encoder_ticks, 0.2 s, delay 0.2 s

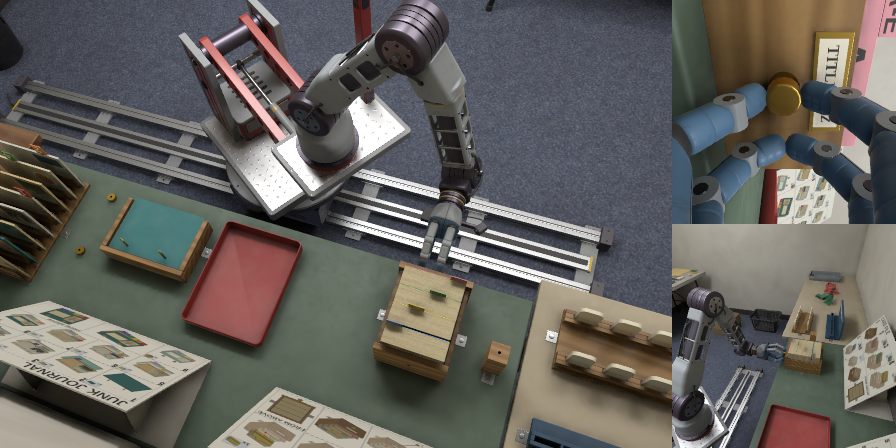R joints -21 30 134 -102 87 163, 820 -69 47, 55 -83 0, 2 2 100, 19, tips 18 -17 146, 18 17 146, -18 8 143, -18 -7 143. Torso joints 153. Base. Camera 1142 -422 1197, -41 20 -89, 58 81 -9
1810,2395,3568,885,3033,3901,19,18,-17,146,18,17,146,-18,8,143,-18,-7,143,153,0,0,2048

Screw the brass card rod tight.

1808,2380,3555,888,3031,3314,24,18,-21,146,18,20,146,-18,11,143,-18,-10,143,153,0,0,2048
